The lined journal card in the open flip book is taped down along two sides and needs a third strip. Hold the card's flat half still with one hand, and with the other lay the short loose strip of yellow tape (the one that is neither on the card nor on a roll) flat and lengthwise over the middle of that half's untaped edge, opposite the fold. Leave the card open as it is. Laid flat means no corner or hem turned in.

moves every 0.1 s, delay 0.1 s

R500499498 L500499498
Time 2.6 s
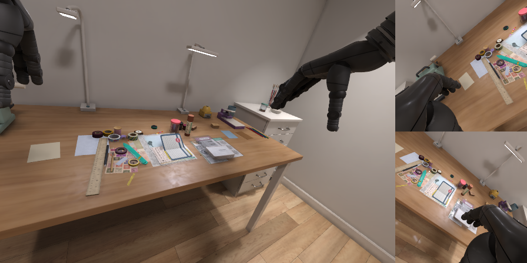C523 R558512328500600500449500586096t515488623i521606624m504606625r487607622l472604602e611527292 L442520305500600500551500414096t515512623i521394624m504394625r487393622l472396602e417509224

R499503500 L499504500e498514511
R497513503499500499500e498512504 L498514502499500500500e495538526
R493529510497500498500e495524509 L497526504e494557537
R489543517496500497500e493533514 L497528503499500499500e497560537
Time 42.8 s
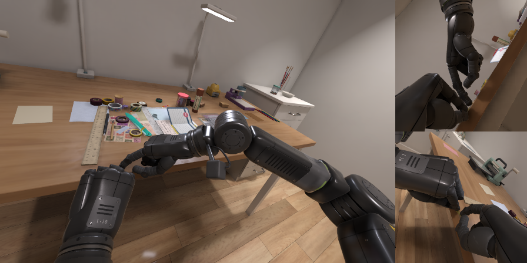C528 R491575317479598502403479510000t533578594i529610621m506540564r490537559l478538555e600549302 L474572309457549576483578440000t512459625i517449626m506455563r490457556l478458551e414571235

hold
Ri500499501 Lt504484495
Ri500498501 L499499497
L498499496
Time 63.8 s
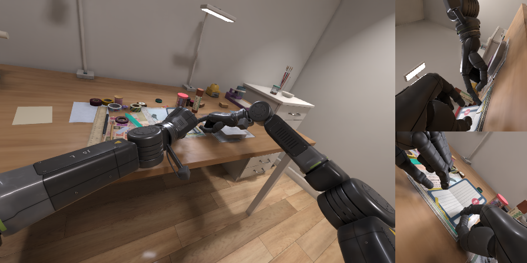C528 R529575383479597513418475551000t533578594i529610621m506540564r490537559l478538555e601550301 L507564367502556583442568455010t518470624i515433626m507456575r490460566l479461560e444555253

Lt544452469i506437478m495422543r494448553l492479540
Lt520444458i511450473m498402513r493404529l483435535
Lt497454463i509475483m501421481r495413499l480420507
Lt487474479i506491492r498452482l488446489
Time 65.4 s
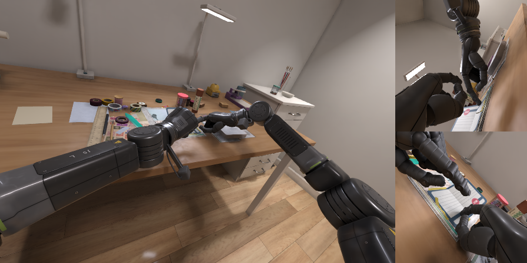C528 R529575383479597513418475551000t533578594i529610621m506540564r490537559l478538555e601550301 L507564367502559581444568453000t533422594i528390621m505459564r490463559l478463555e445553254

L503505495486493491500
L502505495486493491500e510484502
L502506495486493492500e511486502
R500501498 L503505495487494492500e512489502
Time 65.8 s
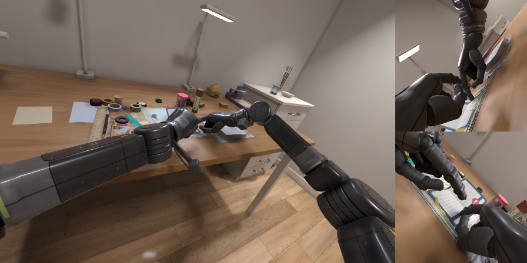C528 R529575383479597513418475551000t533578594i529610621m506540564r490537559l478538555e601550301 L508567365503573569458563435000t533422595i528390622m505459564r490463558l478463554e448547254

L503505496487494491500
L502505496487493491500
L503506495487493491500
Ri500495502 L502505495487493491500
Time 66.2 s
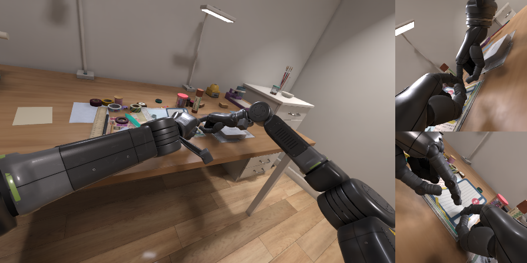C528 R529575383479597513418475551000t533578594i529610621m506540564r490537559l478538555e601550301 L509571364508584554473554420000t533422595i528390622m505459564r490463558l478463554e452545255

L502505495487494491500
L502507496489495494500
L502510498
L503510499
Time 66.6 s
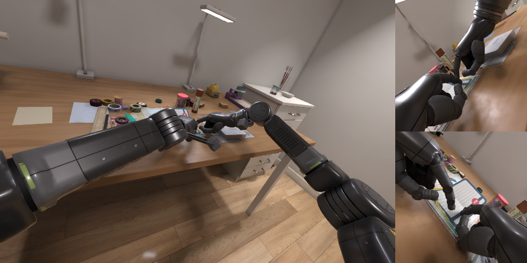C528 R529575383479597513418475551000t533578594i529610621m506540564r490537559l478538555e601550301 L511574362513590540485542411000t533422595i528390622m505459564r490463558l478463554e456546255

L500508499500500500500
L498504497
L495501496
L494500496i500501500e495499499
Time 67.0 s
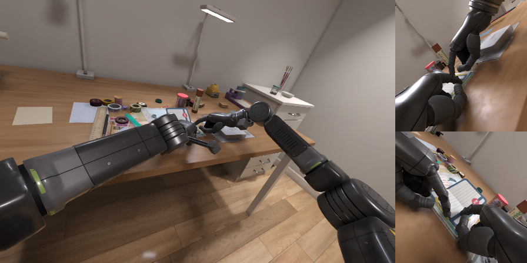C528 R529575383478597513418475551000t533578594i529610621m506540564r490537559l478538555e601550301 L511577362514591540485542411000t533422595i529389621m505459564r490463558l478463554e454547255

L493500495e494498499
L493499495
R500501499 L493499494i499503501
Ri499494501 L494499494i499503501
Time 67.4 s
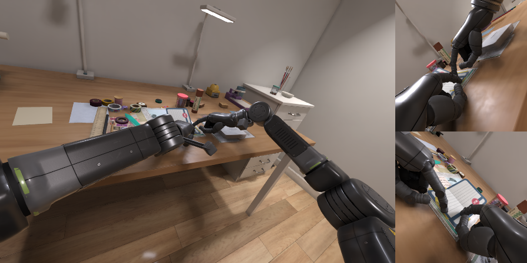C528 R529575383479597513418475551000t533578594i529610621m506540564r490537559l478538555e601550302 L508578361513591540485542411000t533422595i529388621m505459564r490463558l478463554e451546255

L494499495
L493499495i499504501
L493500495
L493500494i499503502
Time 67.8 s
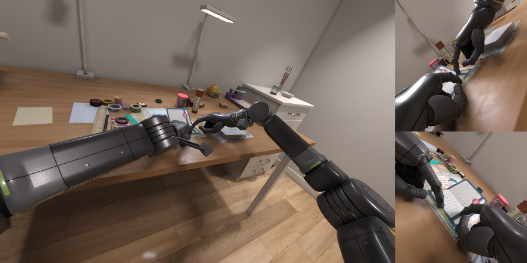C528 R529575383479597513418475551000t533578594i529609621m506540564r490537559l478538555e601550302 L506578359513590540484542411000t533422595i529390621m505459564r490463558l478463554e447546254

Ri500495502 L493500494i499504502
L493499495
L493499495i498505502
Ri499495502 L493499495
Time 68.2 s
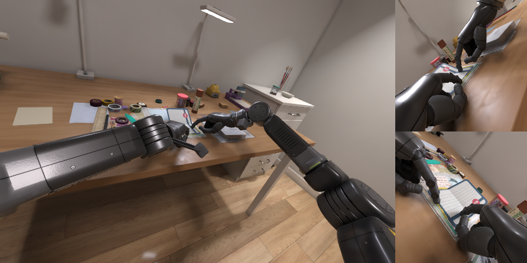C528 R529575383479597513418475551000t533578594i529609621m506540564r490537559l478538555e601550302 L503578358514590540484542411000t533422595i530390621m505459564r490463558l478463554e443547253

Ri499494503 L494500495
L494500495
Ri498495502 L494499495
L494497496
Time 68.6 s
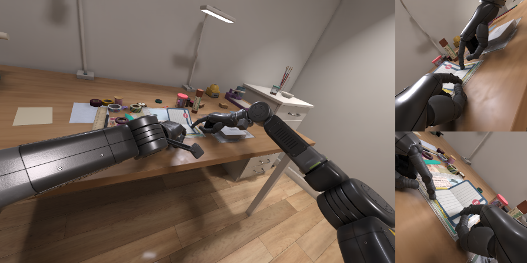C528 R529575383478597513418475551000t533578594i529609622m506540564r490537559l478538555e601550302 L501578356514590540484542411000t533422595i529391622m505459564r490463558l478463554e440547252

L495493497
L497488497i498502500
L499484497i499500499e500489498
Ri499496501 L499486497i501497499e501491500
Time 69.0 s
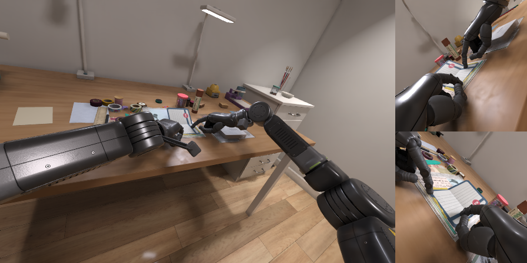C528 R529575383478597513418475551000t533578594i529609622m506540564r490537559l478538555e601550302 L499575355513591540485542410000t533422595i527394623m505459564r490463558l478463554e439544251

L499491498i502496499
hold
hold
Ri499496502
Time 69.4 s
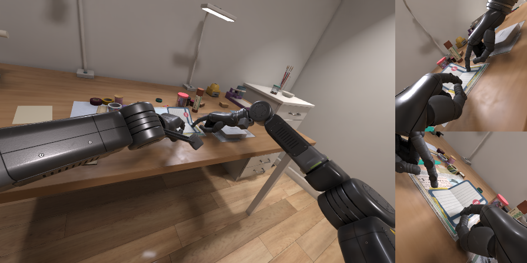C528 R529574382478597513418475551000t533578594i529609621m506540564r490537559l478538555e601550301 L499572354513591540485542410000t533422595i529390621m505459564r490463558l478463554e439542251

L501499500
Ri499496501 L508501504
L514504509
L518507511
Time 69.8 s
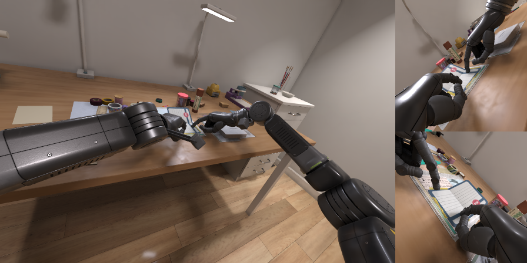C528 R530574382478597513418475551000t533578594i529609621m506540564r490537559l478538555e601550301 L502572357513591540484542410000t533422595i529390621m505459564r490463558l478463554e443543253

Ri499497501 L516509510
Ri499496502 L510509506
L504507502
Ri499496502 L501505499
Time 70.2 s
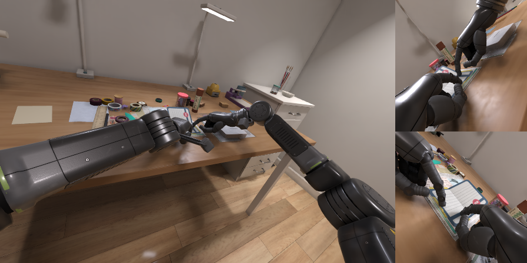C528 R529574382478597513418475551000t533578594i529610621m506540564r490537559l478538555e601550301 L507576360513591540484542410000t533422595i529390621m505459564r490463558l478463554e449546254

L500504498
L500503498
hold
Li500502501
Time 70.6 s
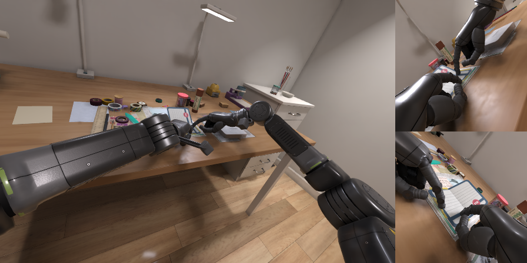C528 R529574383479597513418475551000t533578594i529610622m506540564r490537559l478538555e601550301 L507577360514590541485542411000t533422595i529388621m505459564r490463558l478463554e449547255

L499501499i500503501
hold
Li500504501
Ri500497501
hold
Li499504502
Li499505502
Ri499496501
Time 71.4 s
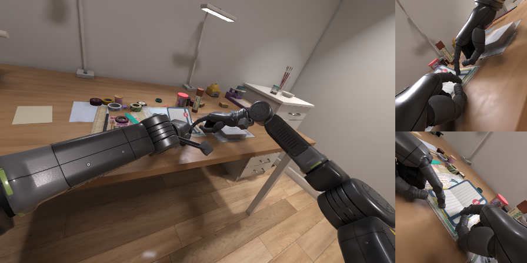C528 R529574383478597513418475551000t533578594i529610621m506540564r490537559l478538555e601550301 L507577360514590541485543411000t533422595i529388621m505459564r490463558l478463554e449547254

hold
Li499505502
Li499506502
hold
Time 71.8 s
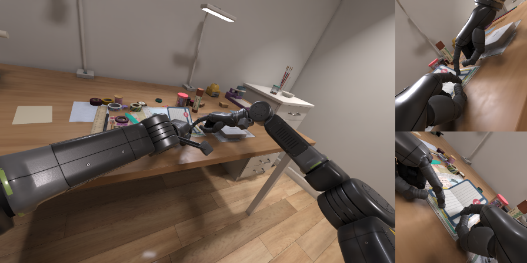C528 R529574383479597513418475551000t533578594i529610621m506540564r490537559l478538555e601550301 L507577360514590541485543411000t533422595i529389621m505459564r490463558l478463554e449547254

hold
L500501498499500500500i499506503
hold
hold
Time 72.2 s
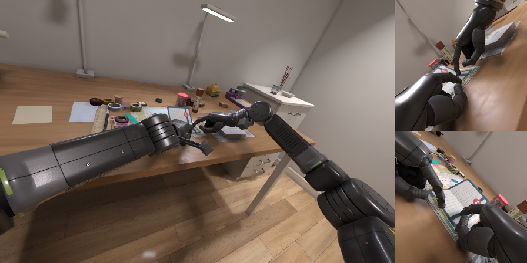C528 R529574383479597513418475551000t533578594i529610621m506540564r490537559l478538555e601550301 L507577360514590541485543411000t533422595i529389621m505459564r490463558l478463554e449547254

Li499505502
Li499506502
hold
L499502499
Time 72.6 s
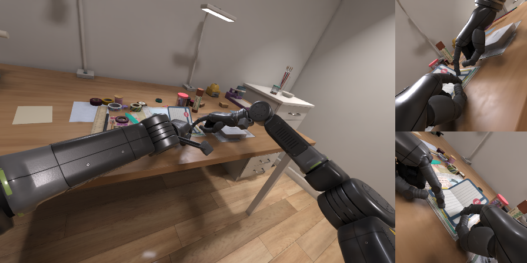C528 R529574383479597513418475551000t533578594i529610621m506540564r490537559l478538555e601550301 L507577360514590541485543411000t533422595i528390622m505459564r490463558l478463554e449547254

hold
Li500505501
hold
hold
Li499506502
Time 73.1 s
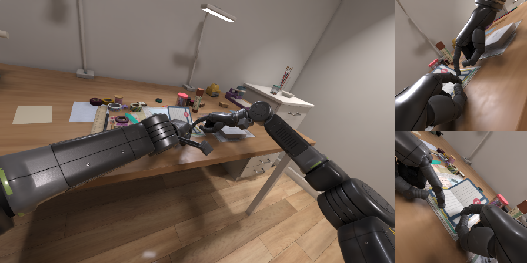C528 R529574383479597513418475551000t533578594i529610621m506540564r490537559l478538555e601550301 L507577360514590541485543411000t533422595i529390621m505459564r490463558l478463554e449547254

hold
hold
hold
hold
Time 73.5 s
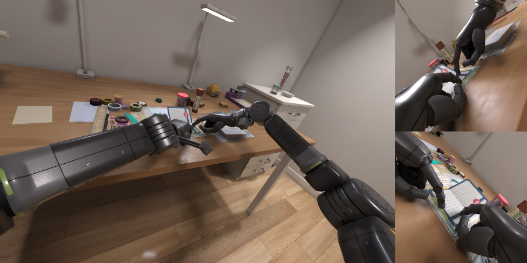C528 R529574383479597513418475551000t533578594i529610621m506540564r490537559l478538555e601550301 L507577360514590541485543411000t533422595i529390621m505459564r490463558l478463554e449547254

Li499507502
Ri499497502
hold
Li499507503
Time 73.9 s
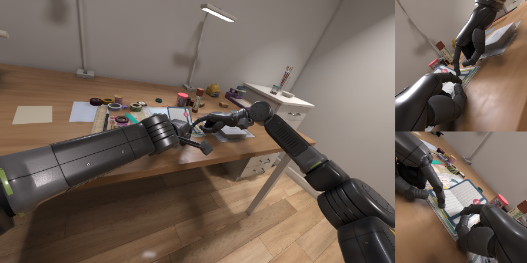C528 R529574383479597513418475551000t533578594i529610621m506540564r490537559l478538555e601550301 L507577360514590541485543411000t533422595i529390621m505459564r490463558l478463554e449547254

Ri499498501
hold
hold
hold
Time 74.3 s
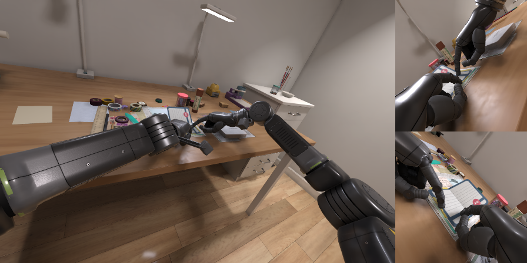C528 R529574383479597513418475551000t533578594i529610622m506540564r490537559l478538555e601550302 L507577360514590541485543411000t533422595i529390621m505459564r490463558l478463554e449547255

Ri499498500
hold
hold
Ri499496501
hold
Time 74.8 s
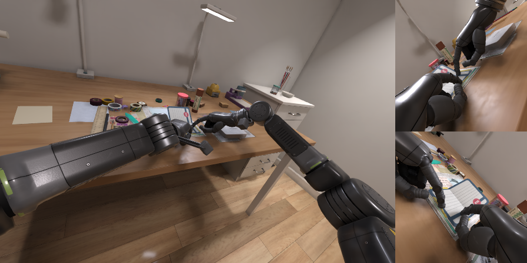C528 R529575383479597513418475551000t533578594i529611621m506540564r490537559l478538555e601550302 L507577360514590541485543411000t533422595i529390621m505459564r490463558l478463554e449547255

hold
L500498498
Ri500496502 L500495498
L502495499
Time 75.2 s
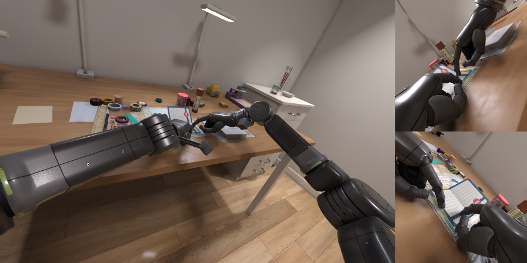C528 R529574383479597513418475551000t533578594i528610621m506540564r490537559l478538555e601550301 L507576360514590541485543411000t533422595i529392622m505459564r490463558l478463554e449546254

L503498500
L503503500i500501500
L501506500i500502500
L500502499i500501500
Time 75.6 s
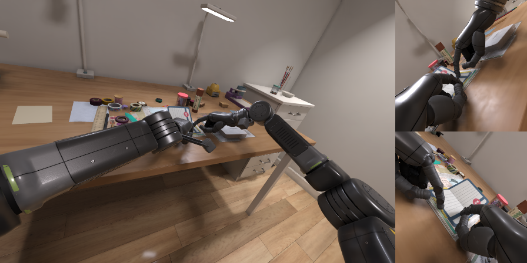C528 R530574383479597513418475551000t533578594i528610621m506540564r490537559l478538555e601550301 L508576361514590540485542411000t533422595i528395623m505459564r490463558l478463554e451547255

L499498498i501499500e503497500
L495497496i501498499
L491499494
L492503495i500497499
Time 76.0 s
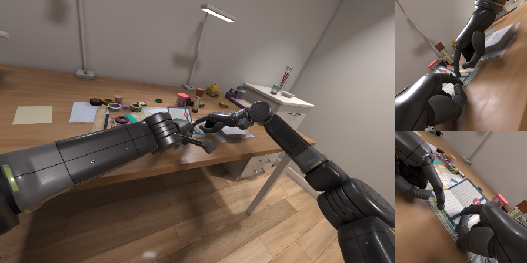C528 R529575383478597513418475551000t533578594i529610621m506540564r490537559l478538555e601550301 L507576360514591540485542411000t533422595i529394622m505459564r490463558l478463554e448546254

L497505497i500497499
L499500499
L499495499i500499500
L497495498
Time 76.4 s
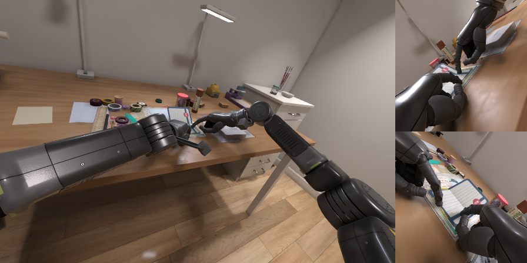C528 R529575383479597513418475551000t533578594i529610621m506540564r490537559l478538555e601550302 L505577359514590540485542411000t533422595i529390621m505459564r490463558l478463554e448546254

Ri500496501 L495498496
L495503497
L497505498
L500500498
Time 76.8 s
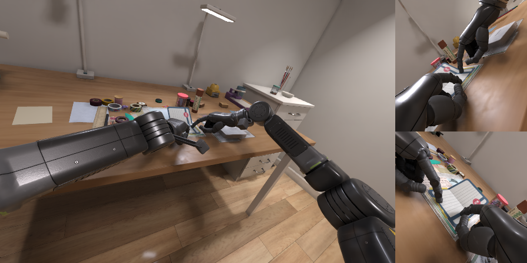C528 R529575383479597513418475551000t533578594i529610621m506540564r490537559l478538555e601550301 L504577359514591540485542411000t533422595i529390621m505459564r490463558l478463554e446546254

L499495498
L497495498
L494498497
L495503497
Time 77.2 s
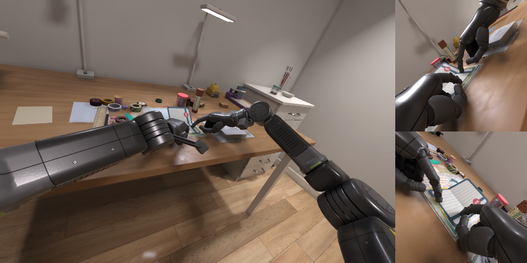C528 R529575383479597513418475551000t533578594i529610621m506540564r490537559l478538555e601550301 L503576359514591540485542410000t533422595i529390621m505459564r490463558l478463554e445546253

L498505498
L500500498
L500495498
L497495497e500496500
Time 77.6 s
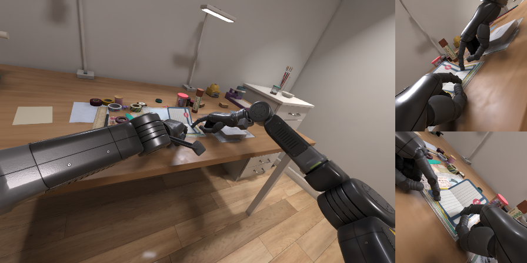C528 R529575383479597513418475551000t533578594i529610621m506540564r490537559l478538555e601550301 L502577358514591540485542411000t533422595i529389621m505459564r490463558l478463554e444546253

L495497496
L495502496
L498505498
L499500499
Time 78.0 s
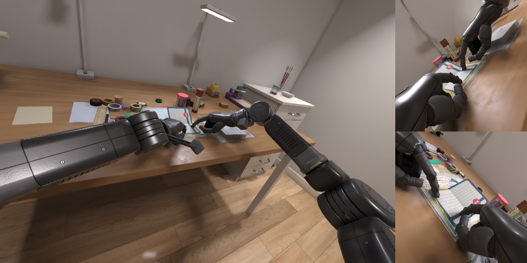C528 R529575383479597513418475551000t533578594i529610621m506540564r490537559l478538555e601550301 L501577357514591540485542411000t533422595i529390621m505459564r490463558l478463554e442546253

L499493498
L495485493
Ri500496502 L492481488
L493485490
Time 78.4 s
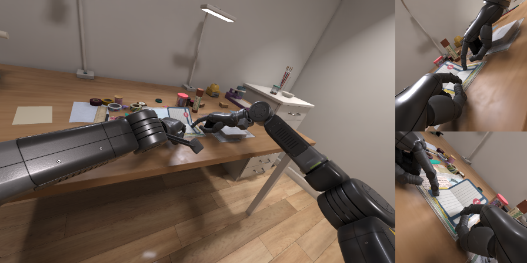C528 R529575383478597513418475551000t533578594i529610621m506540564r490537559l478538555e601550301 L500574356514591540485542411000t533422595i529390621m505459564r490463558l478463554e439543251

hold
hold
hold
hold
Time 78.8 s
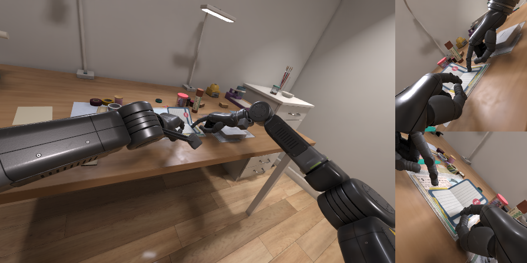C528 R529575383478597513418475551000t533578594i529610622m506540564r490537559l478538555e601550301 L498571354514591540485542410000t533422595i529390621m505459564r490463558l478463554e438543251

hold
hold
hold
L499499499
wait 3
R500497499 L498491493
R500491498 L495483486
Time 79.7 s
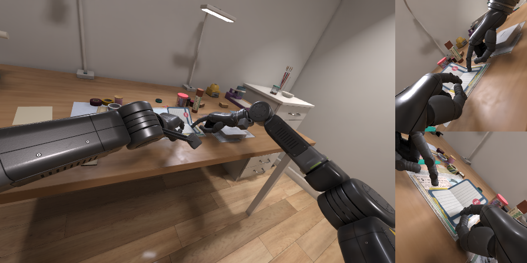C528 R530574383479597513418475551000t533578594i529610622m506540564r490537559l478538555e601550301 L498571354514591540485542410000t533422595i529390621m505459564r490463558l478463554e438542251

R501480497i499497501 L490476477e481484490
R503472496i499500500 L488474470
R510465493i500503499 L486472464
R517465489 L486475463
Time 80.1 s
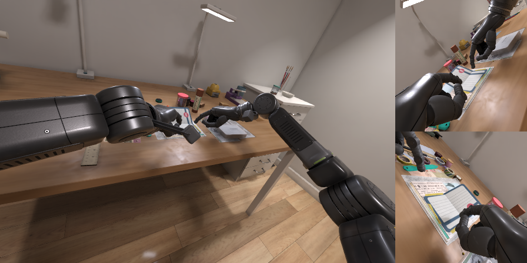C528 R531565381479597513418476551000t533578594i528608622m506540564r490537559l478538555e601547301 L494560343514590540485542411000t533422595i529390621m505459564r490463558l478463554e427535245

R524467485 L487480466
R526473484i500501499 L489486472
R518484489e510494493 L493492484
R507493495 L497497494e498497498
